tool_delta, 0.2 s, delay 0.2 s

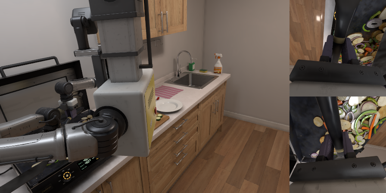R -481 495 966, 0 100 0, 96 0 -27, 23. L -432 514 673, 0 100 1, -78 0 63, 23. Base. Camera 1674, -3 39 92, 100 8 0

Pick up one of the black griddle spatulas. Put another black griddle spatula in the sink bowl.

R500500500500500500477 L500500500500500500477 B488481491
